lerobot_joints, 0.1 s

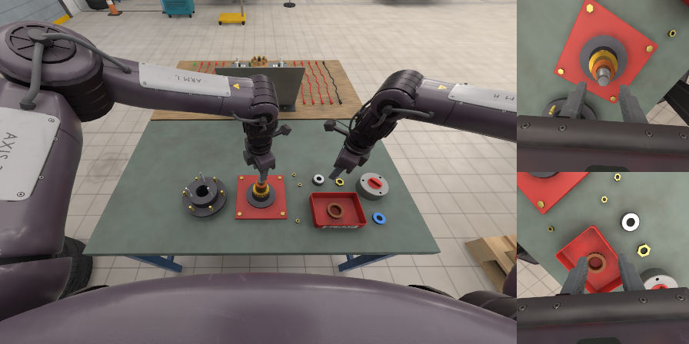R joints 110 56 -117 108 -71 8 -98, 472 -254 195, 5 9 -100, 85 -52 0, 41. L joints 106 8 -114 90 -67 15 -73, 477 -9 183, 2 -2 -100, -90 -43 -1, 44. Torso joints 785. Base. Head 0 55. Camera 127 -4 685, 57 0 -82, 0 -100 0
{"right_j1.pos": 110.4, "right_j2.pos": 55.7, "right_j3.pos": -117.4, "right_j4.pos": 107.7, "right_j5.pos": -71.1, "right_j6.pos": 8.4, "right_j7.pos": -97.5, "right_grip.pos": 37, "left_j1.pos": 106.3, "left_j2.pos": 8.5, "left_j3.pos": -114.4, "left_j4.pos": 89.9, "left_j5.pos": -66.6, "left_j6.pos": 15.2, "left_j7.pos": -72.9, "left_grip.pos": 40, "t1.pos": 785.0, "forward.pos": 0.0, "left.pos": 0.0, "turn_left.pos": 0.0, "pan.pos": -0.1, "tilt.pos": 55.1}

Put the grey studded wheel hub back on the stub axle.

{"right_j1.pos": 107.4, "right_j2.pos": 51.2, "right_j3.pos": -114.0, "right_j4.pos": 110.0, "right_j5.pos": -67.0, "right_j6.pos": 7.5, "right_j7.pos": -94.5, "right_grip.pos": 27, "left_j1.pos": 108.3, "left_j2.pos": 18.5, "left_j3.pos": -114.4, "left_j4.pos": 98.1, "left_j5.pos": -63.6, "left_j6.pos": 13.2, "left_j7.pos": -78.0, "left_grip.pos": 27, "t1.pos": 785.0, "forward.pos": 0.0, "left.pos": 0.0, "turn_left.pos": 0.0, "pan.pos": 0.1, "tilt.pos": 55.1}
